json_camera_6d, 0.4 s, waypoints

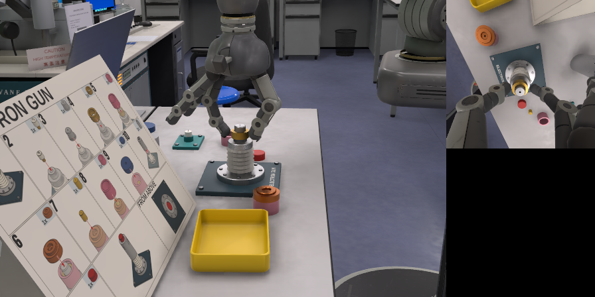R 30 -40 1032, 2 94 34, -91 -12 39, 38, tips 0 -32 176, 30 125 157, 0 30 178, -30 125 157. Camera 427, -2 -94 -34
{"arm": {"position": [0.030, -0.040, 1.032], "rotation": [-0.410, 0.323, -0.853, -0.912, -0.122, 0.392], "gripper": 0.038, "thumb": [0.000, -0.032, 0.176], "index": [0.030, 0.125, 0.157], "middle": [0.000, 0.030, 0.178], "ring": [-0.030, 0.125, 0.157]}}

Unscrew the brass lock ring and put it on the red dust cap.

{"arm": {"position": [0.031, -0.040, 1.032], "rotation": [-0.959, 0.120, -0.257, -0.283, -0.324, 0.903], "gripper": 0.038, "thumb": [0.000, -0.031, 0.176], "index": [0.030, 0.125, 0.157], "middle": [0.000, 0.029, 0.178], "ring": [-0.030, 0.124, 0.157]}}
